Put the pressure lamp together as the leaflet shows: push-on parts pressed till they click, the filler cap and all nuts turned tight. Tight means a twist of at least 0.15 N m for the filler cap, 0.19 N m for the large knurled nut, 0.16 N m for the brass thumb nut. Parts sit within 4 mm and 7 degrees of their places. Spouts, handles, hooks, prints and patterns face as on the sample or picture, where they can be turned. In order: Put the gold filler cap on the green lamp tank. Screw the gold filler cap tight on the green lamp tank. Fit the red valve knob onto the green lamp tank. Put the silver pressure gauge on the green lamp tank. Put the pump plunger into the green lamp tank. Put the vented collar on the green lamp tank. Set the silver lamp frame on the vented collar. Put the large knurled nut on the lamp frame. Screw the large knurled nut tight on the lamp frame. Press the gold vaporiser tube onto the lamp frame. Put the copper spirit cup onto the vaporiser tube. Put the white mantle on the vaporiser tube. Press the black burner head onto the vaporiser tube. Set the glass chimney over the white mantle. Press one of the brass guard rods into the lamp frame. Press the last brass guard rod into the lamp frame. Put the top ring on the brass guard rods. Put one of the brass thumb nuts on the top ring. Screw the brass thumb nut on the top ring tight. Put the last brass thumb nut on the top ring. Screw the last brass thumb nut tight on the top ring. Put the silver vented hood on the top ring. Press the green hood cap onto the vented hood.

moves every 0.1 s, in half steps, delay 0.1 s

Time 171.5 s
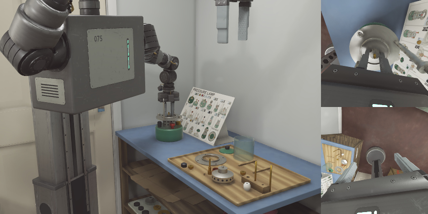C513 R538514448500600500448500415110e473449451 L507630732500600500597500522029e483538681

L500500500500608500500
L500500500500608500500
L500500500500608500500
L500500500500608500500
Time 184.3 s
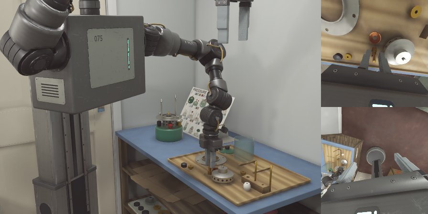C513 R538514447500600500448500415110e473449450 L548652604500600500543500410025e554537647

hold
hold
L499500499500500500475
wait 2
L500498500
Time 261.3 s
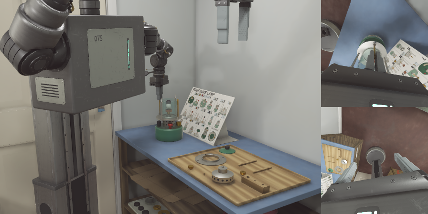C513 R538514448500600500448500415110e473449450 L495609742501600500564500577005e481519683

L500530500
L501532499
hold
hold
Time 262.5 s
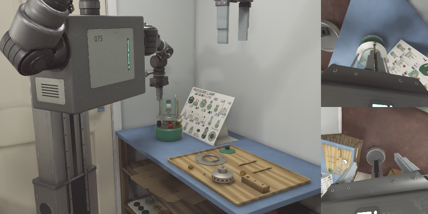C513 R538514448500600500448500415110e473449450 L495610742501600500564500577005e481519683

hold
hold
L500498500500500500514
hold
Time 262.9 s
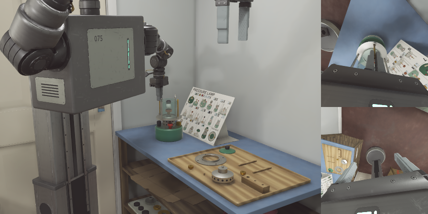C513 R538514448500600500448500415110e473449450 L495610742501600500564500577005e481519683

hold
hold
L499490499
L499474499
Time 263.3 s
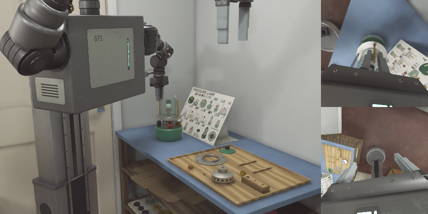C513 R538514447500600500448500415110e473449450 L495610742501600500564500577019e481519683

L499452499
L501432499
L500414497
L500400497
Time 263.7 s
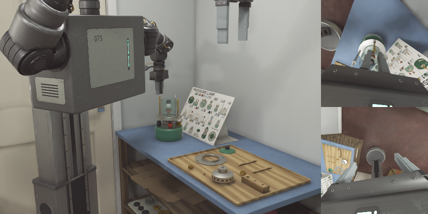C513 R538514448500600500448500415110e473449450 L495599742501600500564500577019e479512683

L507406487500500500540
L516428474500500500540
L527470454500500500540
L538510437499500499540
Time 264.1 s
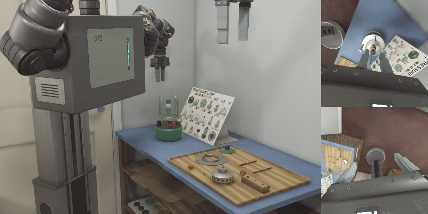C513 R538514447500600500448500415110e473449450 L497582738500600501564499577038e476499681

L547540421499500499540e453500494
L554558411500500500532e466512498
L557566402
L561568401
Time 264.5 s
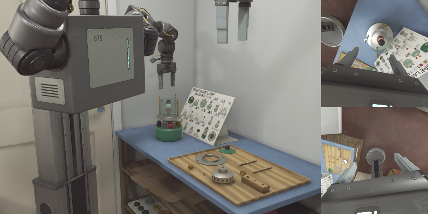C513 R538514447500600500448500415110e473449450 L507591722500600501564499577092e468498680

L560568402
L560568402
L557568402
L557568405497502500500
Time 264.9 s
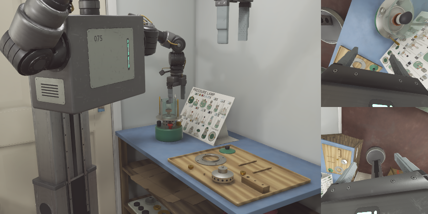C513 R538514447500600500448500415110e473449450 L519605702500600501564499577092e467506681

L558568404
L560568402e557556507
L558566404e561558503
L558566404
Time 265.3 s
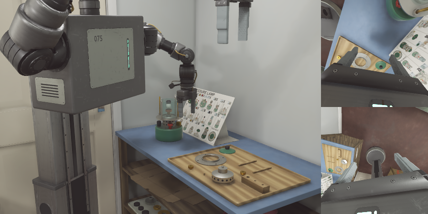C513 R538514447500600500448500415110e473449450 L531619682500600500565500576092e477517683

L558566404
L558566404
L560566402
L560566402
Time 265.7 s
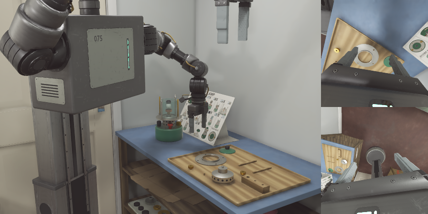C513 R538514448500600500448500415110e473449450 L543633662500600500565500576092e495526682

L553564412e649494454
L545564429e667470435
L527562451
L511554471
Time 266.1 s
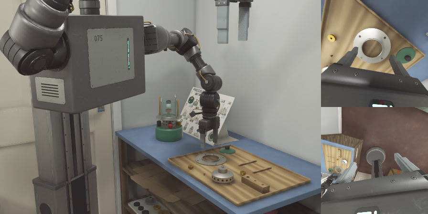C513 R538514447500600500448500415110e473449450 L554646646500600500565500576092e525525672

L501534490
hold
hold
hold
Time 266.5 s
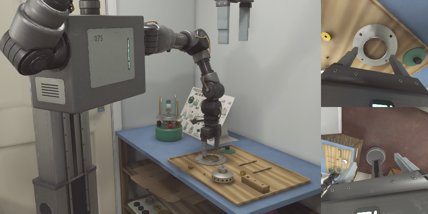C513 R538514448500600500448500415110e473449450 L554653644500600500565500576092e538526664

L500500500
L501502499
L500514500
L501528501e521516481
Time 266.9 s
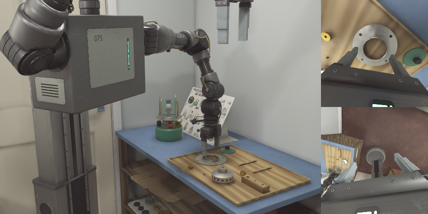C513 R538514447500600500448500415110e473449450 L554653643500600500565500576092e538526664

L501534501e523522478
L501532501e517526483
L503520500
L500510500
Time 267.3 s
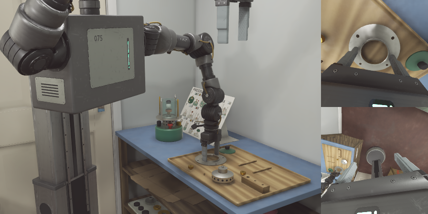C513 R538514447500600500448500415110e473449450 L554660644500600500565500576092e542530660

hold
hold
hold
L500500500501500501460
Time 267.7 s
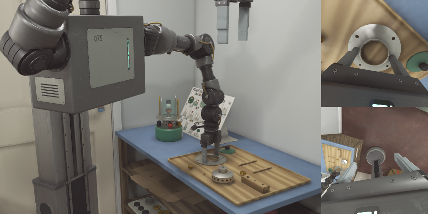C513 R538514447500600500448500415110e473449450 L555660644500600500565500576092e543531660

L500500500501500501460
L501500499500500500460
L500498500500500500460
L500498500500500500490
L499500499500500500490
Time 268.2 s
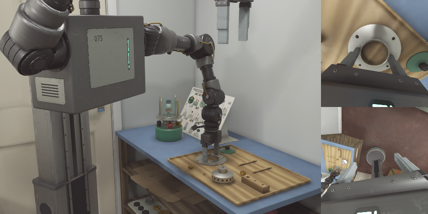C513 R538514447500600500448500415110e473449450 L555660644499600500565500576083e543531660

L499500499500500500490
hold
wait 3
L500480500
L499458501500498500500
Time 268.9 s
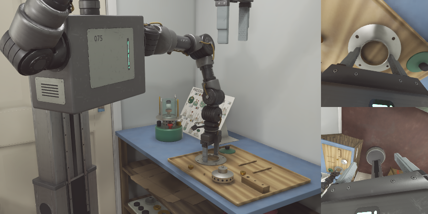C513 R538514447500600500448500415110e473449450 L554660644500600500565500576083e543531660

L493434510500494500500
L486416523499492499500e422456559
Re500498494 L472412550500488500500e405448562
Re500502497 L458416576500486500500e394444557
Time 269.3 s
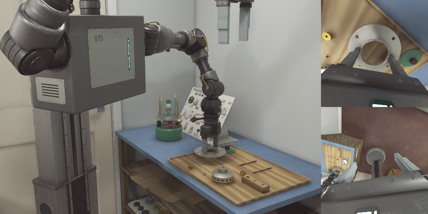C513 R538514447500600500448500415110e473449450 L553648646500600500562500578083e533524668

L450418593500484500500
L449416598500482500500
L449418598500482500500
L446418598501482499500
